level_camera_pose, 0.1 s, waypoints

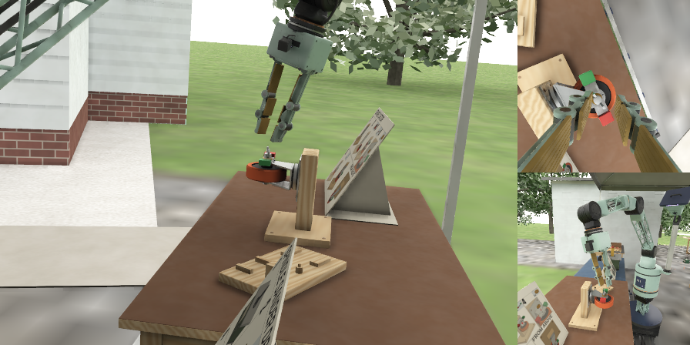R 44 206 1412, -25 96 8, -74 -24 63, 40. Base. Camera 450, 2 22 98, 100 -7 0
R511551603475596508426476563040 B500500500

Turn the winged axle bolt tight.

R511553604485599502409486540040
